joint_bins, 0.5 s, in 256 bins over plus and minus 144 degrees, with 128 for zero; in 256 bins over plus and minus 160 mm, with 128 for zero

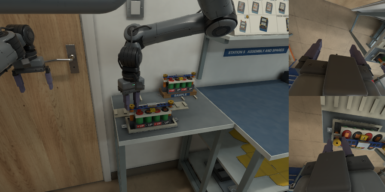R joints 35 51 -76 116 -75 -43 131, 274 -219 112, 0 0 -100, 25 -97 0, 33. L joints 1 -2 -13 106 -5 -107 18, 418 146 174, 0 0 -100, 0 -100 0, 94. Torso joints 582. Base. Camera -325 -77 507, 83 -27 -49, -30 -95 2

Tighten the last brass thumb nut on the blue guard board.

145 127 114 141 121 133 131 197 128 128 128 128 128 128 128 255 127 128 128 128
